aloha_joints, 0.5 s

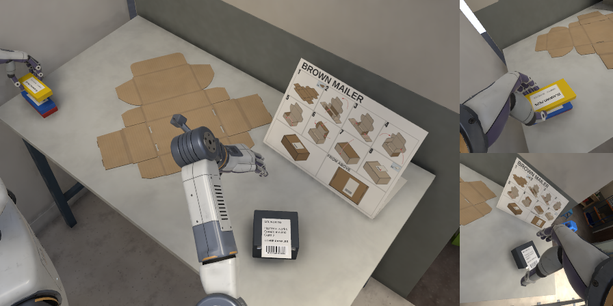R joints 103 31 -71 97 -110 98 -119, 579 -102 293, 0 0 -100, 100 0 0, 96, tips 15 -12 123, 21 106 124, 4 106 125, -13 107 122, -28 104 102. L joints 78 113 -86 73 134 -62 -33, 308 708 98, 7 -33 -94, -98 -20 0, 49, tips 15 -14 124, 21 -78 125, 4 -78 125, -12 -78 122, -27 -77 109. Torso joints 579. Base. Camera 206 -643 1219, 34 51 -79, 83 -55 0
[1.354, 1.977, -1.503, 1.283, 2.333, -1.074, -0.576, 0.51, 0.015, -0.014, 0.124, 0.021, -0.078, 0.125, 0.004, -0.078, 0.125, -0.012, -0.078, 0.122, -0.027, -0.077, 0.109, 1.798, 0.543, -1.233, 1.688, -1.914, 1.715, -2.082, 1.00, 0.015, -0.012, 0.123, 0.021, 0.106, 0.124, 0.004, 0.106, 0.125, -0.013, 0.107, 0.122, -0.028, 0.104, 0.102, 0.579, 0.000, 0.000, 0.000]

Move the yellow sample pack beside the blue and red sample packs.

[1.372, 1.952, -1.553, 1.239, 2.360, -1.090, -0.639, 0.36, 0.015, -0.038, 0.119, 0.021, -0.066, 0.123, 0.004, -0.071, 0.123, -0.012, -0.076, 0.121, -0.027, -0.075, 0.109, 1.798, 0.541, -1.234, 1.686, -1.914, 1.716, -2.082, 1.00, 0.015, -0.012, 0.123, 0.021, 0.106, 0.124, 0.004, 0.106, 0.125, -0.013, 0.107, 0.122, -0.028, 0.104, 0.102, 0.579, 0.000, 0.000, 0.000]
